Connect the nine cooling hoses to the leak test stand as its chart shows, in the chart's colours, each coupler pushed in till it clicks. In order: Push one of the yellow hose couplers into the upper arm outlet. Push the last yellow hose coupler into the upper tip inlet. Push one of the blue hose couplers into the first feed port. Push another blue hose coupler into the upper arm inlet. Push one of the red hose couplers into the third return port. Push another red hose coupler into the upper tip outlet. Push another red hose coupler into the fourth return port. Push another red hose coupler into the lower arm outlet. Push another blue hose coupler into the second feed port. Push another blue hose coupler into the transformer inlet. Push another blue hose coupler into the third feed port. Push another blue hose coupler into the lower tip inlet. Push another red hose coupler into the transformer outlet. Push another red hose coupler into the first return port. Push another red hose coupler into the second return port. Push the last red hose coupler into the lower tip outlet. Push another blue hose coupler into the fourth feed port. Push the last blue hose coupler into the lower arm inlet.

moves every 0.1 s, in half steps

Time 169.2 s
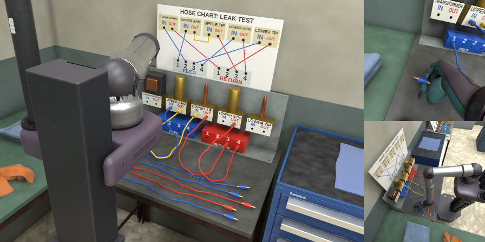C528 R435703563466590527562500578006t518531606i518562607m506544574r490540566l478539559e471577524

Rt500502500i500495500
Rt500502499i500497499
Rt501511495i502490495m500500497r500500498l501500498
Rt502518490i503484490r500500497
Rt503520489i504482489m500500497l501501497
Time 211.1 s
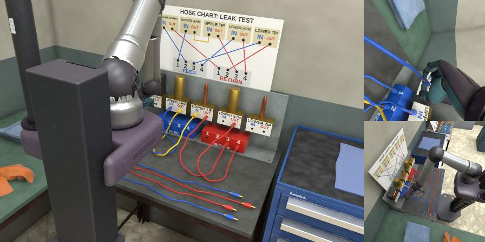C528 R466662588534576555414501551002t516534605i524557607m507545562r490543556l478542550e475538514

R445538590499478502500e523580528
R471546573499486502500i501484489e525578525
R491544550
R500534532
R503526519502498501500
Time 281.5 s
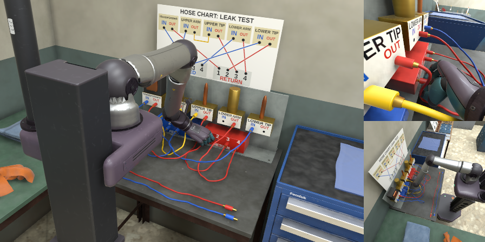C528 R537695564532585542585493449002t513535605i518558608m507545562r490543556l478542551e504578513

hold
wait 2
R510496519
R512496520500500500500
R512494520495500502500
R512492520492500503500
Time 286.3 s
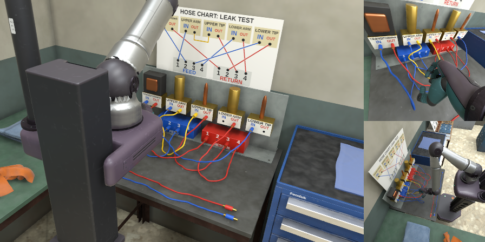C528 R463663545481591538593504536015t517526607i517568608m506543574r490540565l478539560e486538511

R322506466494440509500e436518526
R324510467494440509500e436524526
R340536465494438509500e440544532
R364566464494434510500e456570536
R402606459494436510500e479608541
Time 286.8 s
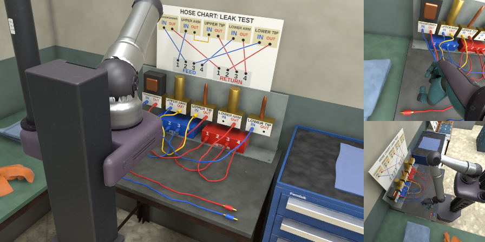C528 R427669539462590520567512573015t517526607i517568608m506543574r490540565l478539560e474544517

R436632455494440510500
R458628443495452507500
R466608433496464505500
R473572433499478504500
R478542442499488502500
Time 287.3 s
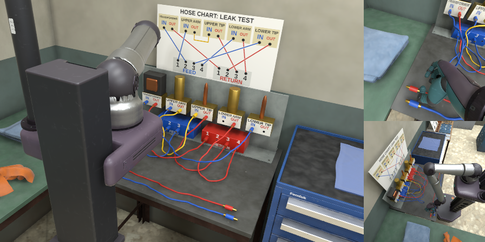C528 R418690528455589506545517588015t517526607i517568608m506543574r490540565l478539560e472566523

R485518462
hold
R497502490
hold
hold
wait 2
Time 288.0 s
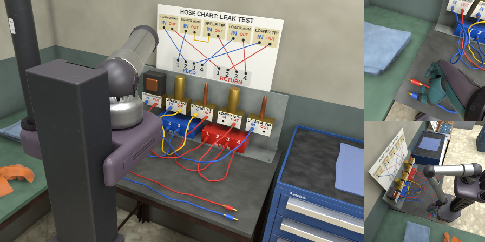C528 R416692524454589505543517589015t517526607i517568608m506543574r490540565l478539560e470570524

R493510502499498502500
R487522506499496502500
R479536509497494503500
R477544510497492503500
R481546510
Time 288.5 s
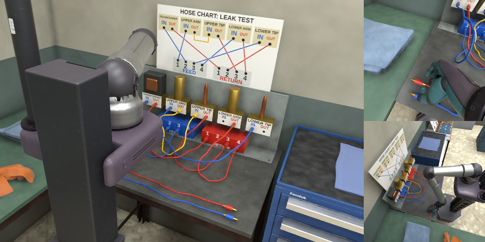C528 R414696525453588503541518589015t517526607i517568608m506543574r490540565l478539560e469574524

R487540506
R495528507503504499500
R501516509508512497500
R507506514510518495500
R509502514513522494500
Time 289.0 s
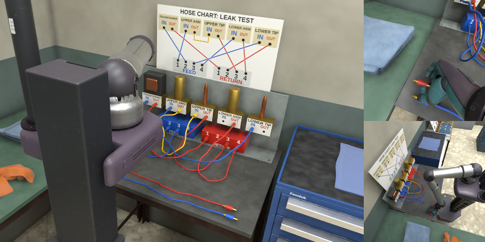C528 R412702528454589506544517589015t517526607i517568608m506543574r490540565l478539560e466580524

R510504517516522491500t500501500
R509504514517522490500
R505504509514516491500
hold
R503500499505504498500
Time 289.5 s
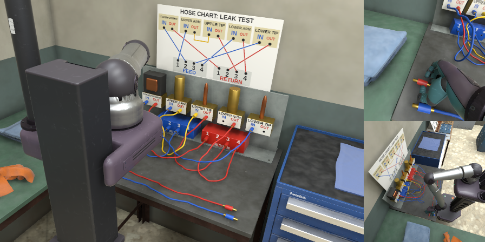C528 R414703531460590519555506584014t518526607i517568608m506543574r490540565l478539560e462584524

hold
hold
hold
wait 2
R500500500
hold
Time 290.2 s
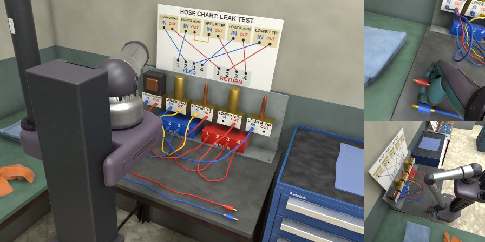C528 R414703531461590520555505583014t518526607i517568608m506543574r490540565l478539560e462584524

hold
hold
R501500498505500498500t500505500i500495500
R501500498509500495500
R501502498509500495500i501495500
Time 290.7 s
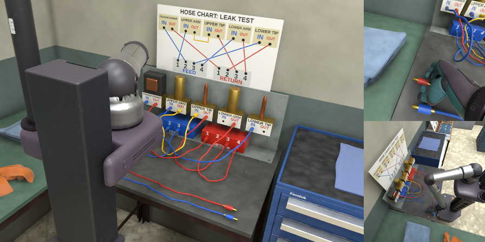C528 R414703531461590522555503583009t517530607i518564608m506543574r490540565l478539560e461585524

R501500498i501495500
Rt500498500i501495500
R501500498503500499500t500496500i501495500
Ri500495500
Ri500495500
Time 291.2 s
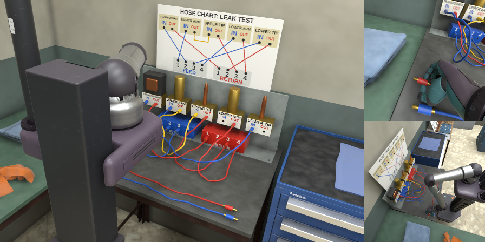C528 R414703532463590524555500583008t518528606i519558608m506543574r490540565l478539560e460586524

Rt499500500i500499500
Rt500507498i501495497m500500499r500500499l501500499
Rt501514495i502489493m501500497r500500497l501500497
Rt502519491i503484488
Rt501514493i503486491m500500497r500500497
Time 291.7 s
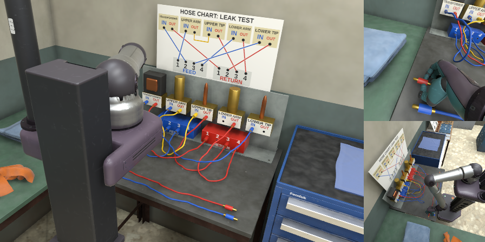C528 R414703532463590524555500583003t518532606i519556608m507543572r490540563l479539557e460586524

Rt501509496i502490495m500500497r500500497l501501497
Rt500507497i501491496m500500497
Rm500500497r500500497
Rt501509495i503488493m500500497r500501497l500500498
Rt501511494i503486492m500500497l500500498
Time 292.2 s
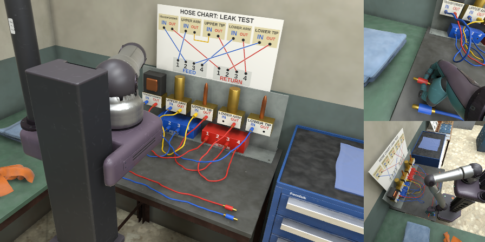C528 R414703532463590524555500583003t518533606i520557609m506543567r490540559l479540554e460586524

Rt501510495i501487492m500500497r500501497l500500498
Rt501508495i496489493m500500497l500501498
Rt501506496i500489494m500501498r500501498
Rt501508495i502488493
Rt501510494i503486492m500501499r500502499l500501499
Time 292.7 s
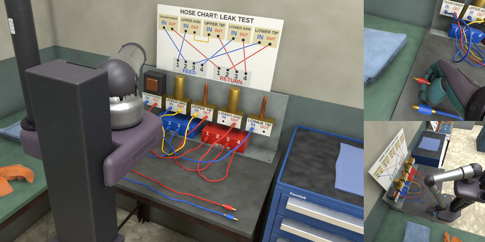C528 R414703532463590524555500584003t518533606i518557609m507544563r490542556l478541551e460586524

R503496497t501513492i503484489
R509480499t501515491i504482488
R518456503499504502500t501514492i503483489
R531424508499506502500t501509495i502487492m500501499
R542396512499508502500t500506497i501490494
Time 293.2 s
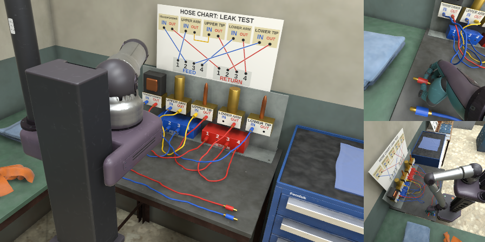C528 R416698532463590525556500583003t518533606i519557608m506545563r490543555l478542551e462581524

R552378514499508502500
R556368516499510502500i502489494
R561368520499512502500t501508495i503487492m500500501e569364471
R567374526499516502500t501510494i503486491e571366461
R581392540499522502500t501512493i503484490e574380454
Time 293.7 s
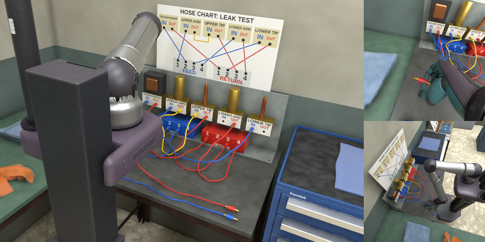C528 R427674536464589527562502578004t518533606i518558608m506546563r490543555l478542551e474556521

R592416556499530504500t501514493i504482489
R602442573498538506500t500509495i502486492m500500499
R610464582497544507500t500506497i501489494
R618478577495548507500
R625486564495550507500
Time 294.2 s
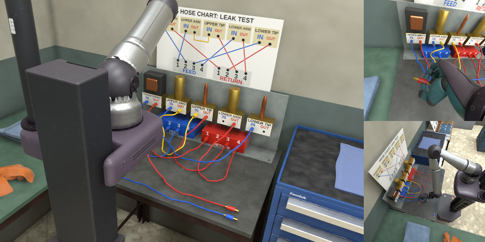C528 R447663550468589533579505561004t518533606i518558609m506546562r490543555l478542551e487541513

R632490541497550507500m500500501
R639494518497550507500
R644496501497550507500e565486461
R646498489496550505500e566486459
R647498483496548505500e564488457
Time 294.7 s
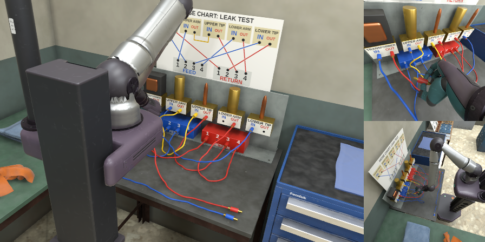C528 R470662555475588540593510535004t518533607i518558609m506546563r490543555l478542551e498537505

R647498481498548506500e558486456
R647498481497548507500
R648498479497548507500
R646500478495548507500
R645500480495548507500
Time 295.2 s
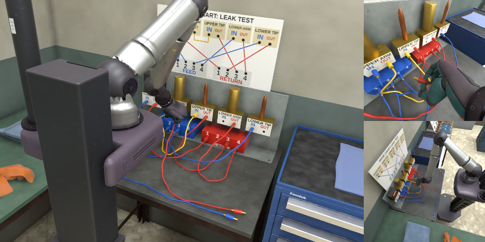C528 R502662551486588545599516500004t518533607i518558609m506546563r490543555l478542551e509535497

R645498480495550507500
R647500481498550506500e540502464
R645506482498548506500e543512467
R641518485498546506500
R621548494498538506500
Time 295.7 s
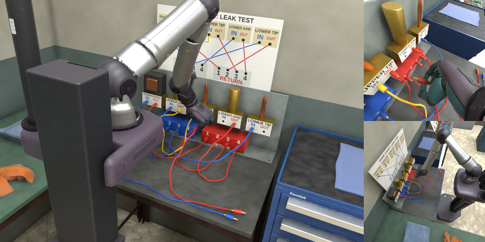C528 R530663548497589545593520468004t518533607i518558609m506546563r490543555l478542551e516535490

R597580506498530506500
R563610514
R539626520t500507496i503488493
R520624521500504500500t500509495i503486491
R512612518t501513493i502484490
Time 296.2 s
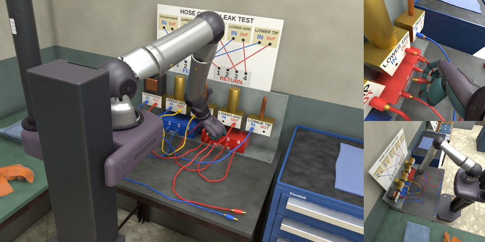C528 R544682550500590545587522456004t517533607i524557609m506546563r490543555l478542551e522554495

R507588514t502515492i498483490
R503564510t502517490i502481488
R502542505t503518489i505479487
R501528503t502515491i504482489
Rt501510495i502486493m500500499r499501499l500501499
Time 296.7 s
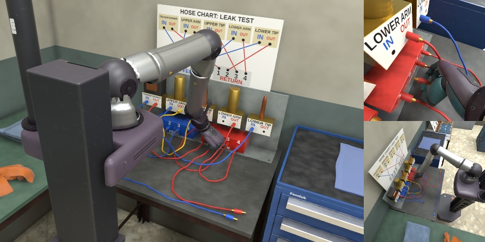C528 R545695553501590544587521456003t518533606i518557609m506546563r490543555l478542551e521566499

R500508500t500509496i502488494l500501500
hold
Rt501509495r500500501
hold
hold
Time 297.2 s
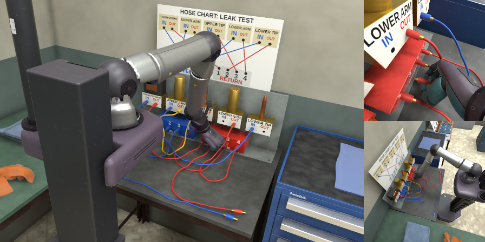C528 R545696553501590544587521456004t518533607i518557610m506546562r490544556l478543551e521567499

hold
R501496503505504498500
R502494505509508495500
R502494507509510495500
R502496507
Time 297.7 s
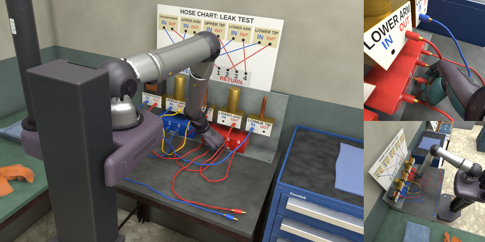C528 R546696554504588547586521454004t518533607i518557610m506546562r490544556l478543551e521568500

R503498508
R504498506
R504498506
R504498506
R503498508
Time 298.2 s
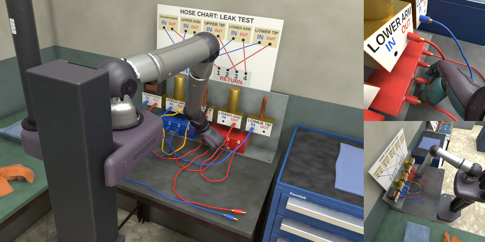C528 R546696555505588548585521452004t518533607i518557610m506546562r490544556l478543551e520569500

R503496508
R504496506
Rt501511494i503485491m500499501l501499500
Rt501513494i503483490
Rt502515492i504482488
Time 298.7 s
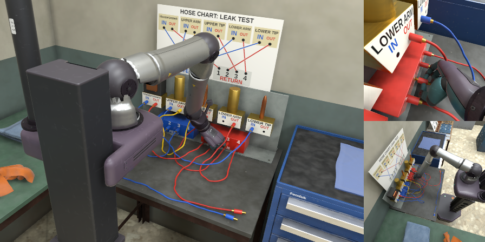C528 R547696556506588548585521452003t517533606i519557610m506545563r490544556l478542551e520569500

Rt502517491i504480487
Rt502518489i504479485
Rt503519489i505478485
R502496505503500499500t503524485i506475480
R506496511509502495500t504525484i507474479
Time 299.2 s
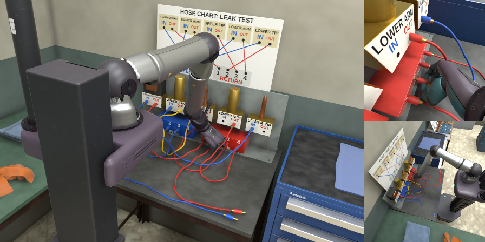C528 R547696556506588548585521452003t517533606i518557610m506545563r490544556l478542551e520569500

R508494518514506493500
R507494520519508490500
R506494517520508488500
R507494520519508490500
R507492520514506493500
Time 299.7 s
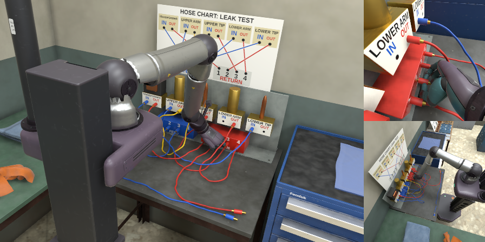C528 R548695558513582556584521450002t515534606i518558609m506545563r490544556l478542551e519571502

R507492520506504496500
R509492521500502500500
R508492518497500503500
R510492519494500504500
R510492519494498504500
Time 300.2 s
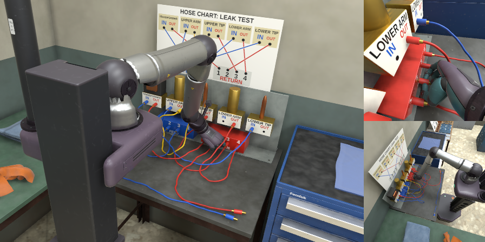C528 R548695558514582555583521448002t514534606i518558609m506545563r490544556l478542551e519571502

R510492519492498503500
R509492521492496503500
R509494516492496503500
hold
hold
